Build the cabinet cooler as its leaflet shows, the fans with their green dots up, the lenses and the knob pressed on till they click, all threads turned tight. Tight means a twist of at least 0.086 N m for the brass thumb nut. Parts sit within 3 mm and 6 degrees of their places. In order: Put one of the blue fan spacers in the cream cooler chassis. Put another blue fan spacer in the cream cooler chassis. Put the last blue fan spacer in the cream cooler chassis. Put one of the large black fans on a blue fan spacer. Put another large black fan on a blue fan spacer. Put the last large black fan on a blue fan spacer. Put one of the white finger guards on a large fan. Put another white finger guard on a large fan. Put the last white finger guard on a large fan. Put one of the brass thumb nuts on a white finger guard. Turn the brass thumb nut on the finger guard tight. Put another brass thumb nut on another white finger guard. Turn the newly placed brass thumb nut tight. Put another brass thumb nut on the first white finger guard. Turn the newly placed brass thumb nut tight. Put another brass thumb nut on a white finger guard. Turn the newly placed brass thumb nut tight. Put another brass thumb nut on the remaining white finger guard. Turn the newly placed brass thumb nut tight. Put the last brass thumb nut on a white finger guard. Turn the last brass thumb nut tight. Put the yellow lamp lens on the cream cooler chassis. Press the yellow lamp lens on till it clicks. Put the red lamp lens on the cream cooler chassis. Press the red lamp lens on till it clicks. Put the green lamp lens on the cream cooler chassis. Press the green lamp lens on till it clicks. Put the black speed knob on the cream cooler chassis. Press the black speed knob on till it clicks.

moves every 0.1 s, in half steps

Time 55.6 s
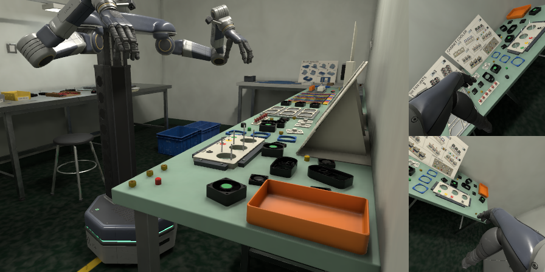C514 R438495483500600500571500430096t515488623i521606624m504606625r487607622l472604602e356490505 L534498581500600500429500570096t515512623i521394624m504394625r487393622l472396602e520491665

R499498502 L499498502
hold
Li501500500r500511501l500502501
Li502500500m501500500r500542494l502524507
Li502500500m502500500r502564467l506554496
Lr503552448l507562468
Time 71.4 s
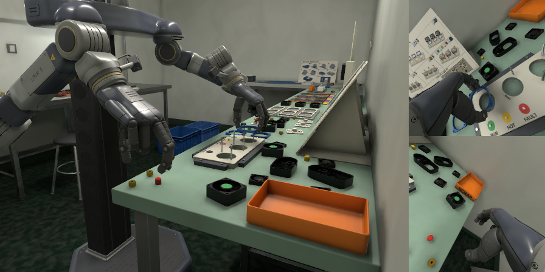C514 R473542374500600500588500453071t515504624i524590625m506590625r490540566l478539560e387532405 L535550473500600500411500547056t515489624i524417626m506418625r490458556l478459551e531522558

L501538503
L501534503
L499526502
L498516503
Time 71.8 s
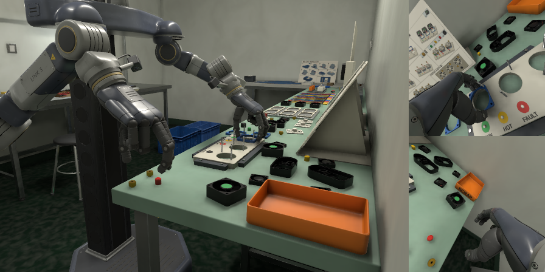C514 R473542374500600500588500453071t515504624i524590625m506590625r490540566l478539560e387532405 L536557473500600500412500547056t515489624i524417626m506418625r490458556l478459551e530525560

L499506502
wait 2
Lt500496500i500502500m500502500
Lt500499500i500499500m500500501
Lt500502500i500498500m500498500
Lt500503500i500497500m500497500
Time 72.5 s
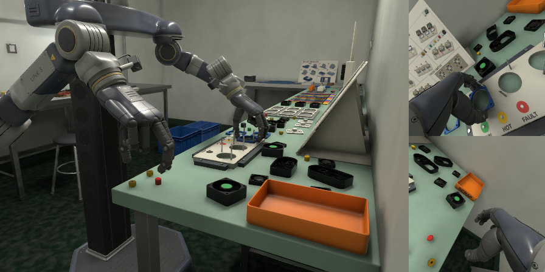C514 R473542374500600500588500453071t515504624i524590625m506590625r490540566l478539560e387532405 L536557473501600500411501547059t515490624i524416626m506417625r490458556l478459551e529526560

Lt500504500i500496500m500495500
hold
Lt500503500m500496500
Lm500497500
L498488503m500497500
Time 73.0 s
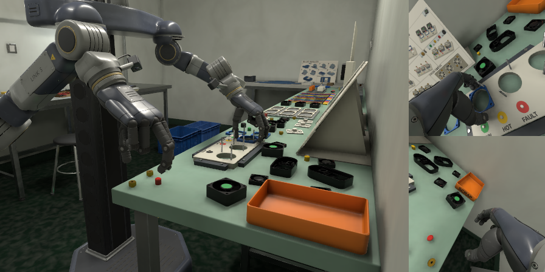C514 R473542374500600500588500453071t515504624i524590625m506590625r490540566l478539560e387532405 L536557473501600500411500547066t515494624i524413626m506413625r490458556l478459551e529526560

L498464503
L499446502m500500501r500500503l500500502e515472488
L499442502m500501500r500501504l500501503e516468487
L503446509t500502500i500497500m500499500r501503505l501503504e512474496
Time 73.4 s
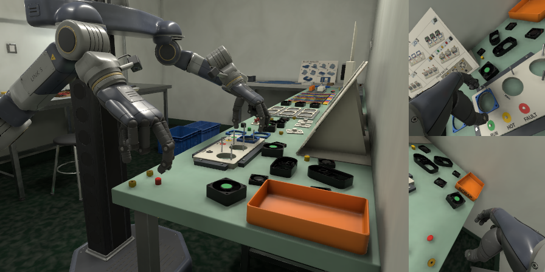C514 R473542374500600500588500453071t515504624i524590625m506590625r490540566l478539560e387532405 L535547473501600500411501546068t515495624i524413626m506411626r490458558l478459553e532521558

L508458520r500501506l501502505e508482513
L520470538i500498500l500500503e502490536
L532480560r500499503l500500503e493502563
L537490571r500500502e485508572
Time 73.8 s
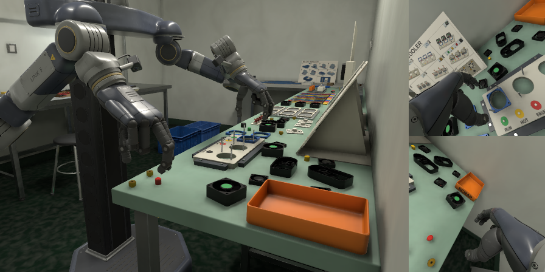C514 R473542374500600500588500453071t515504624i524590625m506590625r490540566l478539560e387532405 L540540481501600500412501547071t515496624i524410626m506410625r490459564l478460557e532518565

L532498563r500500502l501500502e483508568
L532506560e476512564
L536518565e466520571
L532532560e462526563
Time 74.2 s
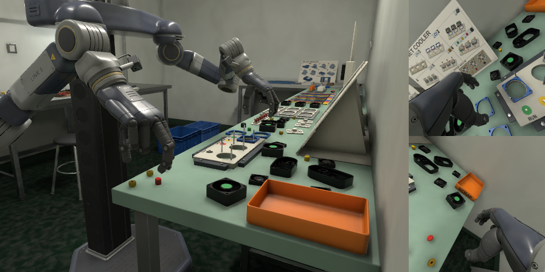C514 R473542374500600500588500453071t515504624i524590625m506590625r490540566l478539560e387532405 L548542495500600500412501547071t515496624i524410626m506410625r490459566l479461559e526521581

L521546541e464530546
L510542521500502500500
L502522508
L499508502
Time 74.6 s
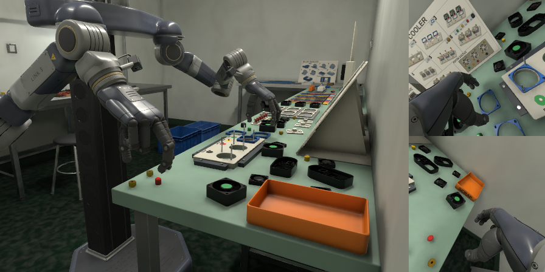C514 R473542374500600500588500453071t515504624i524590625m506590625r490540566l478539560e387532405 L551550501500600500412500547071t515496624i524410626m506410625r490459566l479460559e520526587

hold
L499500502
hold
hold
L499518502500496500500
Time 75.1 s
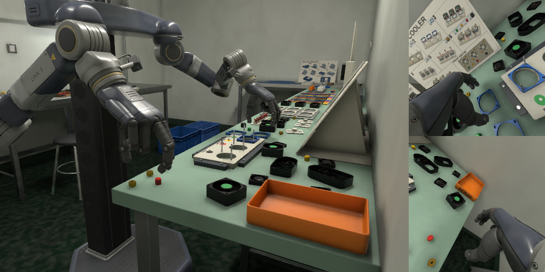C514 R473542374500600500588500453071t515504624i524590625m506590625r490540566l478539560e387532405 L551551501500600500412500547071t515496624i524410626m506410625r490459566l479460559e520527587

L498538503
L496544502500496500500
L499538502500498500500
L499528502
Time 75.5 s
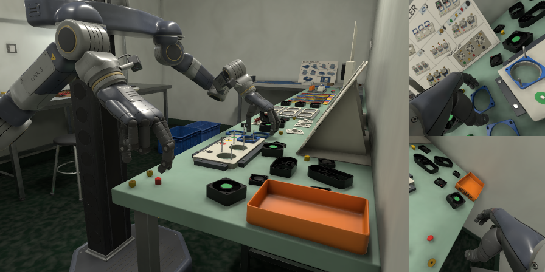C514 R473542374500600500588500453071t515504624i524590625m506590625r490540566l478539560e387532405 L551560501500600500411500545071t515496624i524410626m506410625r490459566l479460559e517531588

L499518502
L499508502
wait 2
Lt500496500i500503500m500504500
Lt500495500i500504500m500505500
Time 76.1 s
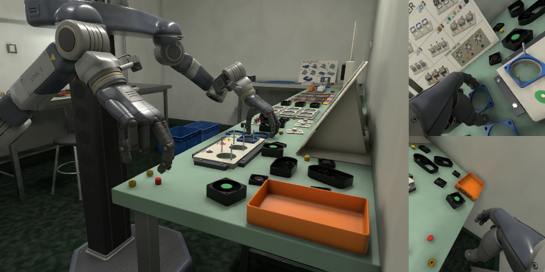C514 R473542374500600500588500453071t515504624i524590625m506590625r490540566l478539560e387532405 L551561501501600500411501545070t515496624i524411626m506410625r490459566l479460559e515533588

hold
Lt500495500i500504500m500505500
Lt500495500i500504500m500505500
Lt500495500i500504500m500505500
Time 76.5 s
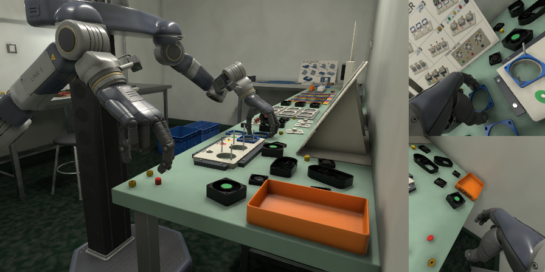C514 R473542374500600500588500453071t515504624i524590625m506590625r490540566l478539560e387532405 L551561501500600500411500545062t515492624i524416626m506415625r490459566l479460559e515533588

Lt500495500i500504500m500505500
Lt500495500i500505500m500505500
Lt501500500i500500499m500505500
Lt501498500i500501500m500500501
Lt501493500i500502500m500501500r500500499l500500499
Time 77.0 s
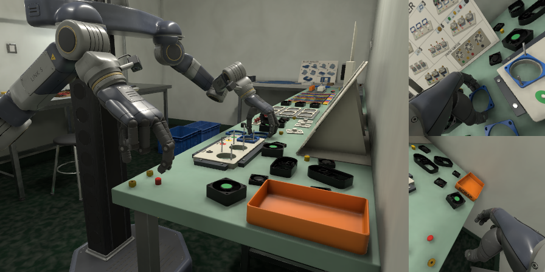C514 R473542374500600500588500453071t515504624i524590625m506590625r490540566l478539560e387532405 L551561501500600500411500545058t515491624i524418625m507419625r490459566l479460559e515533588

Lt501489500i500504500m500503500r500500497l500500497
Lt500490500
Li499506499m500504499r500500497
Lt500491499m500505499r500500497l501499498
Ll501499498
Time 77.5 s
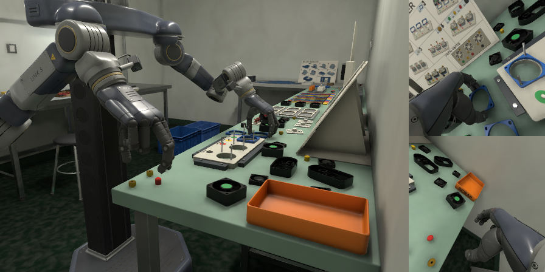C514 R473542374500600500588500453071t515504624i524590625m506590625r490540566l478539560e387532405 L551561501500600500411500545056t515490624i523419625m507419625r490459562l479460556e516533588

Lt500490499i500505500r500500497l501499498
L497498501r500500497l500500498
L497474501e514482500
L497446501r500499497l500500498e525470495
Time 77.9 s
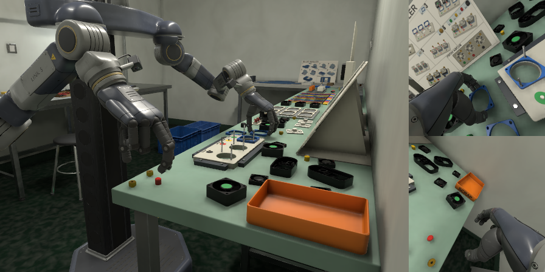C514 R473542374500600500588500453071t515504624i524590625m506590625r490540566l478539560e387532405 L551557501500600500411500545056t515490624i524419625m507419625r490460559l479460553e517531588

L495428494e535464485
L490424483e542460470
L478434461r500499499l500499499e546460449
L465450438e548466426
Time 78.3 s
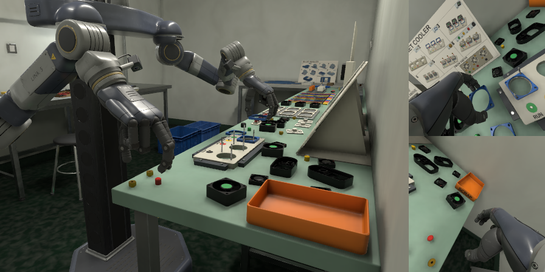C514 R473542374500600500588500453071t515504624i524590625m506590625r490540566l478539560e387532405 L547543494500600500411500545056t515490624i524419625m507419625r490458557l478459552e525523581

L457470420e543472411
L451486411r499499499e534478400
L450496410e522484396
L450498410e514486398
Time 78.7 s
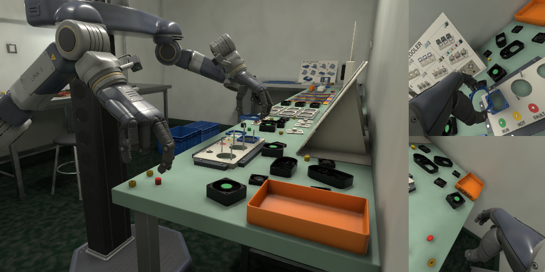C514 R473542374500600500588500453071t515504624i524590625m506590625r490540566l478539560e387532405 L537540475500600500411500545056t515490624i524419625m507419625r490457556l478458551e533518560

L450500410e505486397
L451504411e495488400
L457514425e489494420
L468522444
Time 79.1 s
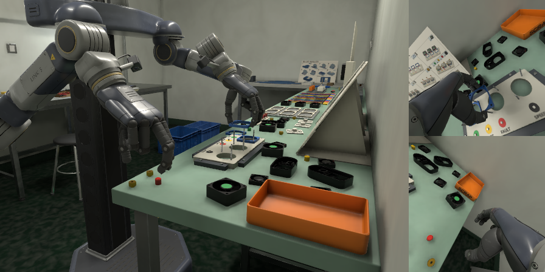C514 R473542374500600500588500453071t515504624i524590625m506590625r490540566l478539560e387532405 L528541458500600501411500545056t515490624i524419625m507419625r489457556l478458551e533515539

L483518472
L493512493
L499506502
L501502503
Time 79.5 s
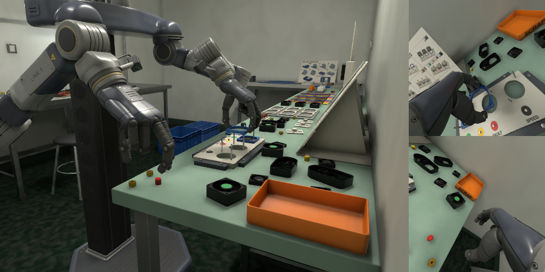C514 R473542374500600500588500453071t515504624i524590625m506590625r490540566l478539560e387532405 L526545453500600500411500545056t515490624i524419625m507419625r489457556l478458551e531516535

hold
L499500502
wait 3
L498504503
L498510503498502499500
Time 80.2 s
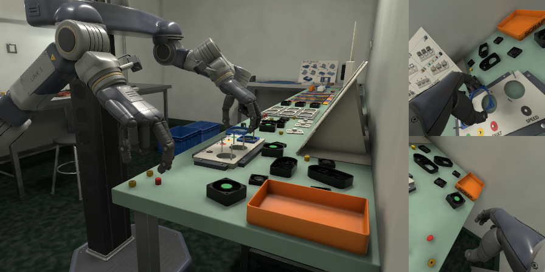C514 R473542374500600500588500453071t515504624i524590625m506590625r490540566l478539560e387532405 L525545453500600500411500545056t515490624i524419625m507419625r489457556l478458551e531516535

L498510503
L499508502
L499506502
hold
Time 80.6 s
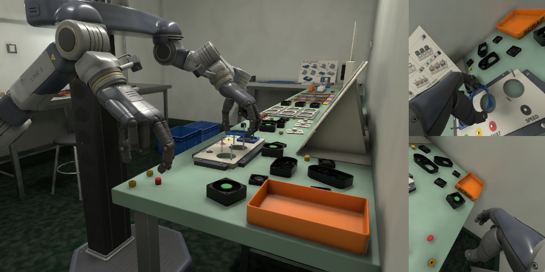C514 R473542374500600500588500453071t515504624i524590625m506590625r490540566l478539560e387532405 L525547453501600499411501546056t514490624i524419625m507419625r489457556l478458551e531518536

hold
L499500502
L499502502
L499516502
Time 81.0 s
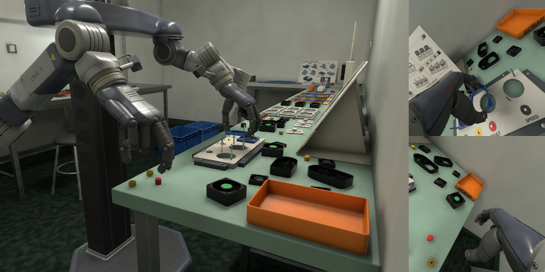C514 R473542374500600500588500453071t515504624i524590625m506590625r490540566l478539560e387532405 L525547453501600499411501546056t514490624i524419625m507419625r489457556l478458551e531518536

L499534502
L499538502
L499534502e497512508
L498526503
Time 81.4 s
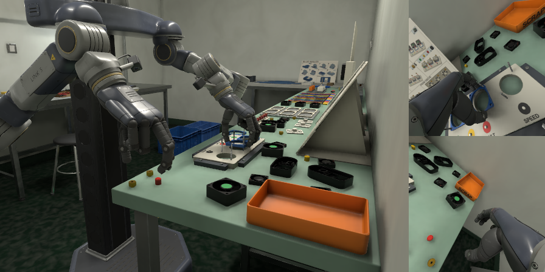C514 R473542374500600500588500453071t515504624i524590625m506590625r490540566l478539560e387532405 L525556453500600500411501546056t514490624i524419625m507419625r489457556l478458551e530521537

L499516502
L499506502
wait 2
Lt501495500i500502500m500502500
Lt500499500i500499500m500501500
Lt500502500i500498500m500498500
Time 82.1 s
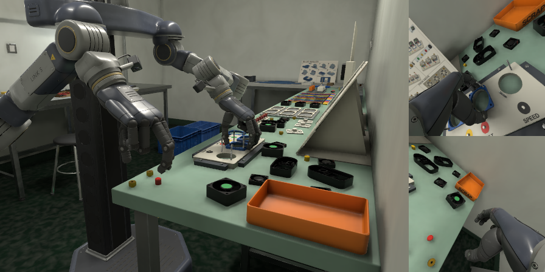C514 R473542374500600500588500453071t515504624i524590625m506590625r490540566l478539560e387532405 L525557453500600500411501546057t514490624i524419625m507418625r489457556l478458551e529522538

Lt500503500i500497500m500497500
Lt500504500i500496500m500496500
Lt500505500i500494500m500495500r500501502l500501501
Lt501504500m500495500r501503503l500502504
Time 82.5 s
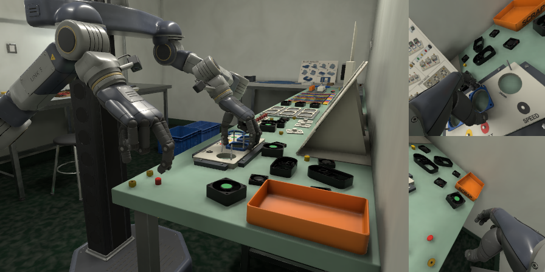C514 R473542374500600500588500453071t515504624i524590625m506590625r490540566l478539560e387532405 L525557453500600500411501546064t514493624i524414625m507414625r490458556l478459551e529522538

Lt501503500r500502506l500501503
R504494512500498500500 L499486504m500497501r500501504l501501505
R511486527500492500500 L501460503i500501500r500500503l501501504
R520484550498484499500 L501440503500500500500t500502500i500498500m500498500r500500502l501501504
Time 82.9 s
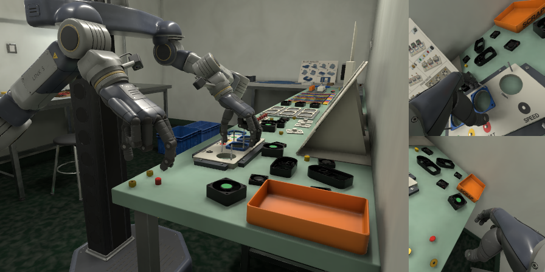C514 R474541376500600500590500456071t515504624i524590625m506590625r490540566l478539560e388532404 L525553453500600500411501546070t515496624i524412625m507410626r490460562l478461557e530521537

R529490575498478499500 L498436503t500501500r500500502l500500502e510464485
R536496592500474500500 L504444515r500500502l500500502
R539498599502472501500e528500487 L516458537r500500502
R539500599500472500500e531498487 L528472565r500500502
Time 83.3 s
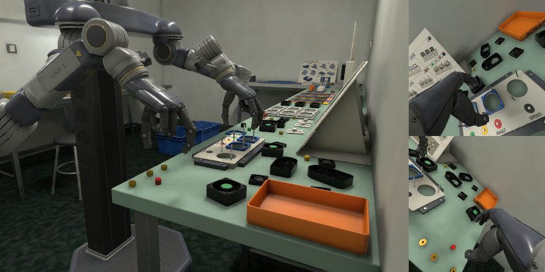C514 R482540395500600500596500474071t515504624i524590625m506590625r490540566l478539560e393532403 L527542457500600500411500546072t515497624i524410625m507409625r490460564l478461559e532515538

R539498599500472500500e539498485 L537484588
R539498599500472500500e546496485 L541492600
R540498597500472500500e553496485 L541496603
R539498596501472498500e558494486 L541498603500502500500
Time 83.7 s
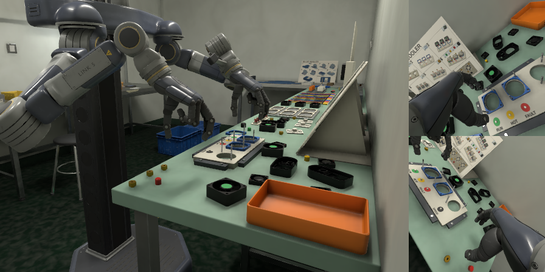C514 R491540416500600499600500495071t515504624i524590625m506590625r490540566l478539560e403532399 L536539478500600499411501546072t515497624i524410625m507409625r490460566l478461560e533518560

R539498596501472498500 L541500603
R539498596500472500500 L541498603
R539500596500472500500 L542498601502500501500e456512601
R539500596500472500500 L542498601e449506596
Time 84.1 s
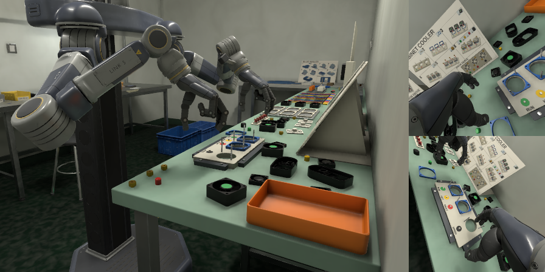C514 R500540437500600499599500517071t515504624i524590625m506590625r490540566l478539560e418529397 L545539500500600499412500547072t515497624i524410625m507409625r490460566l478461560e525522584

R539500596501472498500 L542496601
R539498596503472499500e584484508 L542496601
R537498595502472501500e585480514 L541498600
R539500596500472500500e586482522 L541498600
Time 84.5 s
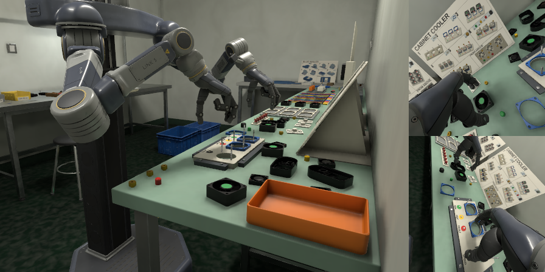C514 R509540459499600500593501538071t515504624i524590625m506590625r490540566l478539560e438525399 L555539523500600499412500547072t515497624i524410625m507409625r490460566l478461560e511524602

R539500596501472498500e584484530 L542498601
R537498595501472498500e581486538 L541498600
R537498595501472498500e577484543 L539496599500502500500
R537500595501472498500e574482548 L534502586
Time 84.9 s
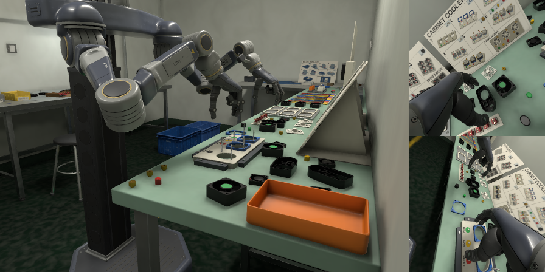C514 R518540481499600500582501557071t515504624i524590625m506590625r490540566l478539560e457521407 L564539545500600499412500547072t515497624i524410625m507409625r490460566l478461560e498526611

R536500592501472498500e569482554 L524510560
R538506591501472498500e563486557 L514510533
R535516587501474498500e553492560 L504504512
R527532571501476498500e536504551
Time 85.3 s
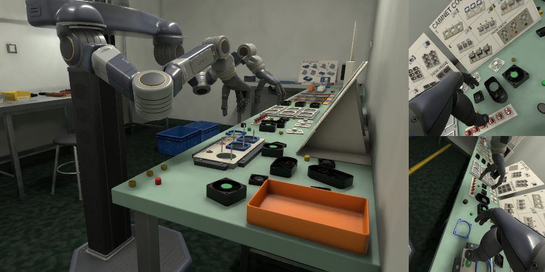C514 R526542501499600499568501573071t515504624i524590625m506590625r490540566l478539560e471518420 L569540554500600499412500547072t515497624i524410625m507409625r490460566l478461560e494526612

R517546546501480498500
R507542522501486498500
R501524506501492498500
R497510501
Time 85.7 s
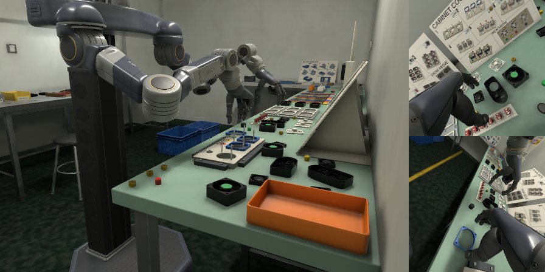C514 R529550508500600500559500581071t515504624i524590625m506590625r490540566l478539560e473521425 L568540554500600500412500547072t515497624i524410625m507409625r490460566l478461560e495526612

hold
hold
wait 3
R497500498 L497498498
L495498497
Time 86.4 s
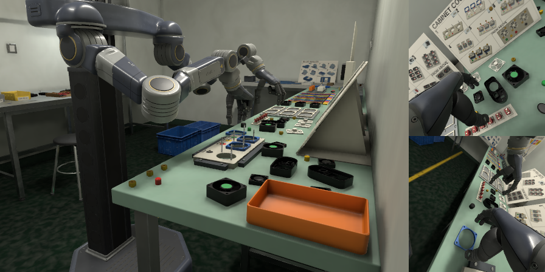C514 R529550508500600500559500581071t515504624i524590625m506590625r490540566l478539560e473521425 L568540554500600499412500547072t515497624i524410625m507409625r490460566l478461560e495526612

R497498498
hold
hold
R499518497500498500500
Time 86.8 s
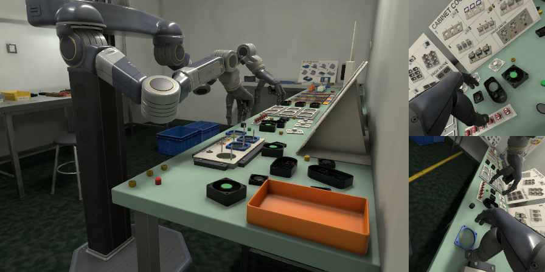C514 R529551508500600500559500581071t515504624i524590625m506590625r490540566l478539560e472521425 L568540554500600500412500547072t515497624i524410625m507409625r490460566l478461560e495526612

R499538497
R499544497 L498498499
R498538499
R498528499
